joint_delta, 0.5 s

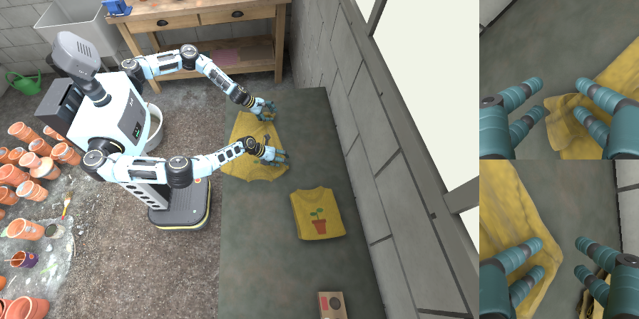R joints 82 9 -111 52 50 -42 89, 728 -79 845, 72 0 -70, 67 -28 69, 34, tips 18 -25 131, 19 25 131, -19 25 131, -19 -25 131. L joints 80 37 -102 77 40 -42 123, 693 206 849, 72 0 -70, -42 -81 -42, 34, tips 19 25 131, 19 -25 131, -19 -26 131, -19 25 131. Torso joints 669. Base. Camera 637 -617 1805, -10 50 -86, 99 1 -11

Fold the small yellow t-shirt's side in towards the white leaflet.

R520503517499567476429505t500498500i500502500m500502500r500498500 L535499493501576477428505t500503500i500497500m500498500r500502500
